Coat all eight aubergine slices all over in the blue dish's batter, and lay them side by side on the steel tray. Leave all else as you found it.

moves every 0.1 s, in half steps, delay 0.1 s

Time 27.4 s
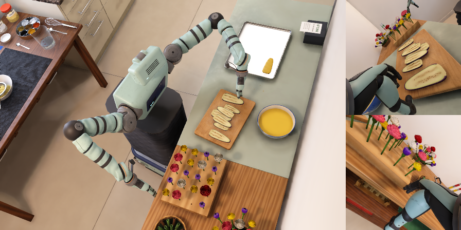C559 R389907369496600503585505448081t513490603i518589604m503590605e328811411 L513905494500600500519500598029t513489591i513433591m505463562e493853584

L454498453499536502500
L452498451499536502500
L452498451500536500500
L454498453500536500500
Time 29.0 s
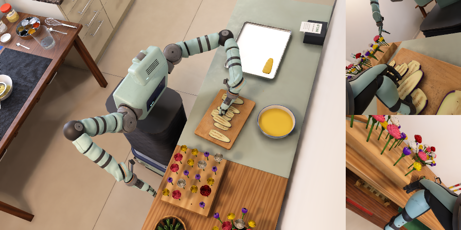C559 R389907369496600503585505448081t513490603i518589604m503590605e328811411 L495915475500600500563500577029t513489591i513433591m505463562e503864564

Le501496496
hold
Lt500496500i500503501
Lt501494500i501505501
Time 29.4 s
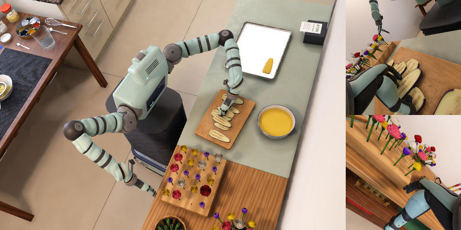C559 R389907369496600503585505448081t513490603i518589604m503590605e328811411 L495916475500600500563500577028t513488591i513433591m505463562e503864563

Li501505500
Li501505500
Li500505500
Lt500503500i500501500
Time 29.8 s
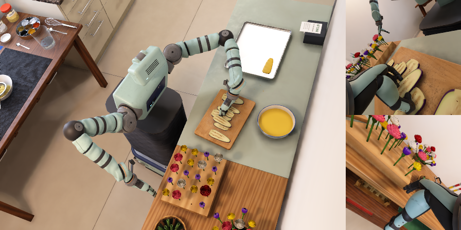C559 R389907369496600503585505448081t513490603i518589604m503590605e328811411 L495916475500600500563500577021t514484591i514438591m505463562e503864563

Lt500500499i500502499m500500499
Lt500499499m500500497
L500496503t500497499i501504499
L500486503t500497500m500500497
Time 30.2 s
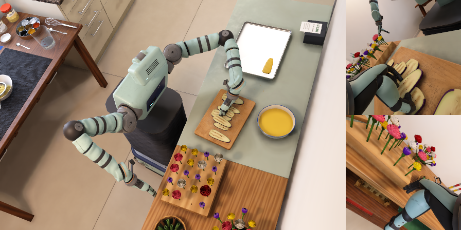C559 R389907369496600503585505448081t513490603i518589604m503590605e328811411 L495916475500600500563500577020t514484590i514439591m505463560e503864563

L502478501500498500500t500497500i500504500m500500497
L518472494500488500500t500497500i500504500
L539468488500478500500t500496499i500504499m500500497
L554464483500472500500i501505499
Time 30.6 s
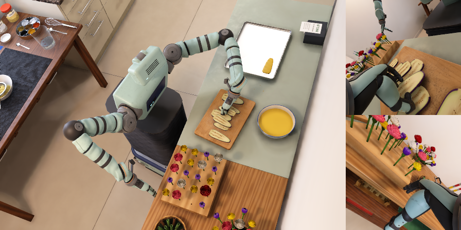C559 R389907369496600503585505448081t513490603i518589604m503590605e328811411 L500911474500600500556500583019t514483591i514440592m505463557e503861563

L561462481500468500500m500500498
L565464479500466500500
L566470478498464499500
L566480478498462499500
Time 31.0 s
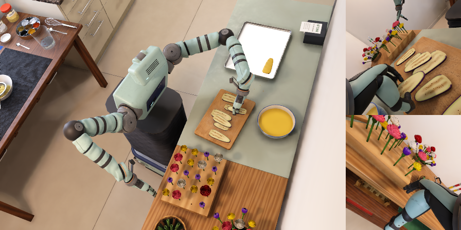C559 R389907369496600503585505448081t513490603i518589604m503590605e328811411 L514904469499600500534500594019t514483591i514440592m505463555e503858560

L568488479500462497500
L572494477500462497500
L572496477498462499500e506494463
L572498477498462499500
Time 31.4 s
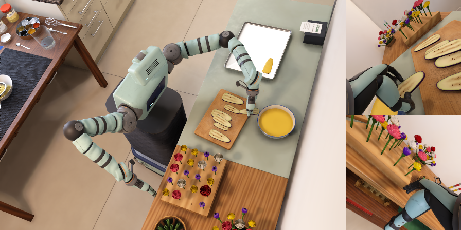C559 R389907369496600503585505448081t513490603i518589604m503590605e328811411 L530902463499600500505500600019t514483591i514440592m505463555e504857554

L572498477500460497500
L570498476501460498500
L570498476501462498500
L572498477500462497500
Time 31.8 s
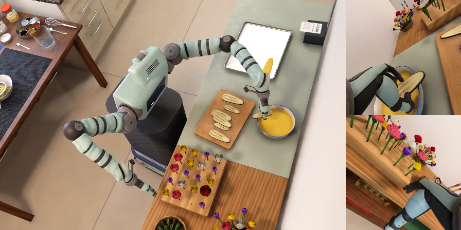C559 R389907369496600503585505448081t513490603i518589604m503590605e328812411 L546902458499600500476499597019t514483591i514440592m505463555e505856543

L569498477500462497500
L558498481500468497500
L543498487500476497500
L521498494500486497500
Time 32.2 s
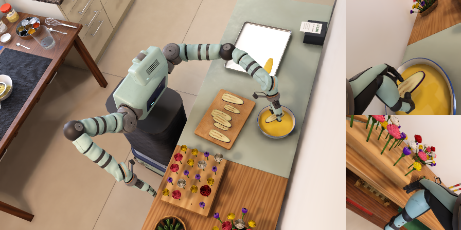C559 R389907369496600503585505448081t513490603i518589604m503590605e327812411 L559902453499600500454500589019t514483591i514440592m505463555e503857532

hold
hold
L499524502
L498552499e498524490
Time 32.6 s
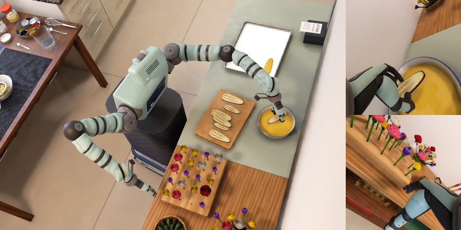C559 R389907369496600503585505448081t513490603i518589604m503590605e327812411 L560905453500600500452500588019t514483591i514440592m505463555e503858531

L497562497
L496558499498500499500
L496544502
L497528503
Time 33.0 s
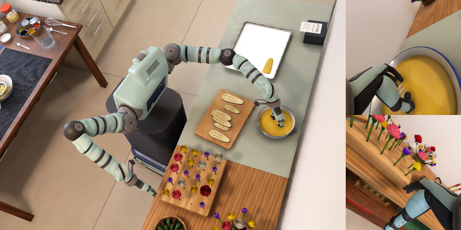C559 R389907369496600503585505448081t513490603i518589604m503590605e327812411 L560918452500600500452500588019t514483591i514440592m505463555e503864530

hold
hold
L497494503
hold
